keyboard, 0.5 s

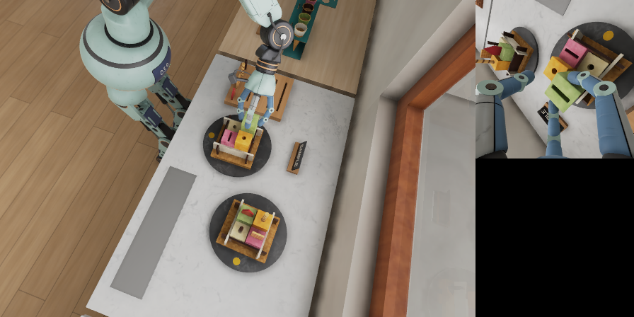R 92 747 465, -20 79 -58, 26 61 75, 55, tips 0 -42 147, 29 14 149, -29 14 149. Base. Camera 1734, 6 91 41, 100 -7 0

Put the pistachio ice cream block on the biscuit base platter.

> a4 f10 x15
